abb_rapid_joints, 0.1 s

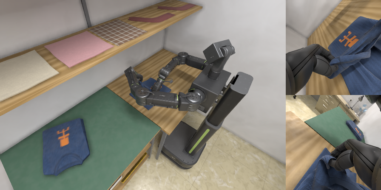R joints 80 14 -87 110 75 -57 11, 370 133 897, 0 0 -100, 7 100 0, 0, tips 13 35 103, 18 48 105, 3 48 105, -10 42 103, -24 43 92. L joints 87 35 -92 71 122 -68 -65, 572 119 896, 0 0 -100, 7 100 0, 1, tips 13 -35 102, 17 -49 105, 3 -49 105, -11 -44 103, -24 -45 91. Torso joints 651. Base. Camera -12 816 1766, 40 -52 -75, -77 -63 2
T_ROB_R: MoveAbsJ [80.0,14.2,-87.0,109.8,74.7,-57.0,10.6], vmax, fine, tool0;
T_ROB_R: g_MoveTo 0.5;
T_ROB_R: Set_thumb [13.2,34.8,103.2];
T_ROB_R: Set_index [18.4,48.0,105.4];
T_ROB_R: Set_middle [2.9,47.7,105.4];
T_ROB_R: Set_ring [-10.1,42.3,102.8];
T_ROB_R: Set_little [-23.6,42.9,92.1];
T_ROB_L: MoveAbsJ [86.9,35.1,-91.5,71.4,121.9,-68.0,-65.5], vmax, fine, tool0;
T_ROB_L: g_MoveTo 0.8;
T_ROB_L: Set_thumb [13.5,-35.5,102.1];
T_ROB_L: Set_index [16.9,-48.9,105.1];
T_ROB_L: Set_middle [2.8,-48.9,105.0];
T_ROB_L: Set_ring [-10.9,-44.1,102.7];
T_ROB_L: Set_little [-23.5,-44.6,91.4];
Set_torso [651.0];
Set_base [0.0,0.0,0.0];

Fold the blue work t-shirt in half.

T_ROB_R: MoveAbsJ [79.3,12.0,-87.7,107.4,73.7,-56.4,10.5], vmax, fine, tool0;
T_ROB_R: Set_thumb [15.6,52.9,95.0];
T_ROB_R: Set_index [16.7,35.9,100.1];
T_ROB_R: Set_middle [3.9,41.7,102.1];
T_ROB_R: Set_ring [-10.8,42.3,102.0];
T_ROB_R: Set_little [-23.5,43.3,92.1];
T_ROB_L: MoveAbsJ [85.9,36.1,-91.3,70.9,121.9,-68.2,-67.2], vmax, fine, tool0;
T_ROB_L: g_MoveTo 0.4;
T_ROB_L: Set_thumb [14.7,-49.8,95.7];
T_ROB_L: Set_index [16.8,-37.5,100.7];
T_ROB_L: Set_middle [3.7,-43.7,102.7];
T_ROB_L: Set_ring [-10.8,-43.6,102.6];
Set_base [-0.1,0.1,0.0];
